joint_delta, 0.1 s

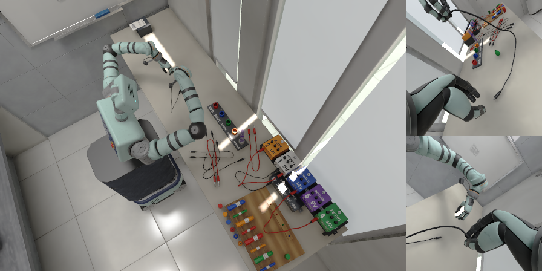R joints 117 47 -59 95 130 -75 17, 478 66 304, 8 13 -99, 13 98 14, 6, tips 13 30 104, 18 47 106, 4 48 105. L joints 54 91 -20 121 128 -77 14, 467 253 160, 0 0 -100, -59 81 1, 17, tips 13 -25 104, 18 -55 106, 4 -54 105. Torso joints 142. Base. Camera 209 -864 1509, 15 40 -90, 86 -50 -8

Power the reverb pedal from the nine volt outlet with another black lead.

R500500500500500500500494t502514495i499491496m500495498 L517424422552321540636499t500500500i500501499m500501500 B500500500
